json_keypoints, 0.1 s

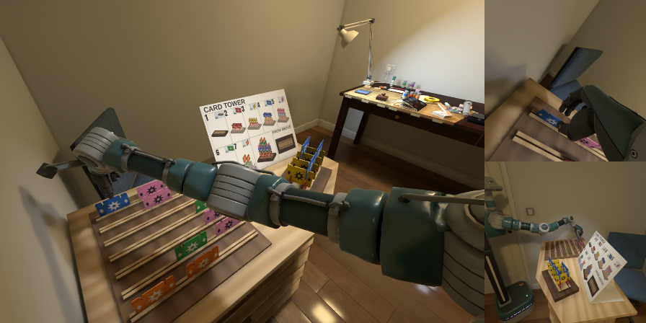R 789 -285 97, 0 -1 -100, 87 -49 1, 16, tips 15 31 124, 23 62 125, 6 62 125, -10 40 66, -22 39 59. Base. Camera 253 30 544, 29 -78 -56, -93 -36 2
{"arm": {"points": [788.9, -283.9, 216.7, 773.7, -275.9, 96.5, 805.3, -293.6, 96.8], "thumb": [14.6, 31.1, 124.1], "index": [23.3, 62.3, 125.3], "middle": [5.8, 62.3, 125.2], "ring": [-9.8, 40.2, 65.6], "little": [-21.5, 39.5, 59.1]}, "base": [0.0, 0.0, 0.000]}

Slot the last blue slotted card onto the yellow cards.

{"arm": {"points": [788.3, -283.5, 216.0, 773.4, -275.5, 95.9, 804.7, -293.1, 96.2], "thumb": [14.5, 31.0, 124.1], "index": [23.2, 61.9, 125.4], "middle": [5.8, 61.9, 125.2], "ring": [-9.8, 40.2, 65.7], "little": [-21.4, 39.5, 58.8]}, "base": [0.1, 0.0, 0.000]}
